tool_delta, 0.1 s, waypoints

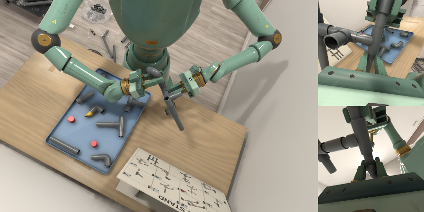R 91 686 396, 90 -41 15, -3 30 95, 26. L 140 776 368, -86 38 -34, -19 39 90, 20. Base. Camera 921, 12 92 37, 99 -12 0

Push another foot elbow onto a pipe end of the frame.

R500500500475501499475 L498499501480499500480 B500500500
